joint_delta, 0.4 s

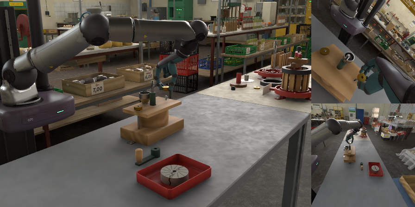R joints -22 64 56 46 -19 111 -126, 425 384 164, 0 0 -100, -99 -17 0, 22, tips 15 29 124, 23 66 125, 6 66 125, -10 43 56, -22 42 51. Torso joints 597. Base. Camera 1155 -554 446, -62 74 -28, 77 64 -1

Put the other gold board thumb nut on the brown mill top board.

R500503498504498495499485t501515495i499490497m500492497r500500500l501499500 B500500500
